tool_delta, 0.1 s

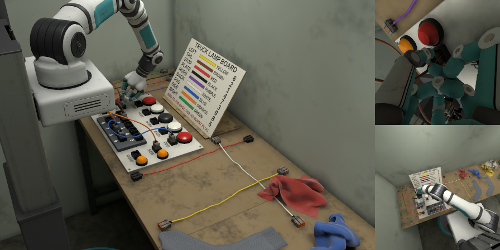R -281 846 1527, -56 82 -14, 48 18 -86, 15, tips 0 -21 152, 25 -8 108, -4 -6 133, -8 17 144, 20 7 93. Base. Camera 894, 0 54 84, 100 -1 0

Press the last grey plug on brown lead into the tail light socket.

R499500501500500501485t500519491i500500501m499500500r507481490l499500501 B500500500
